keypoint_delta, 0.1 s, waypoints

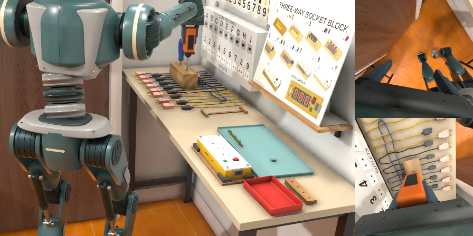R 81 525 2121, -1 100 0, -95 -1 -31, 42. L -447 512 1903, 0 100 0, 77 0 -63, 110. Base. Camera 732, 2 39 92, 100 -6 0

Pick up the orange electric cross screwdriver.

R498458497488500500513501508 L500500500 B500500500
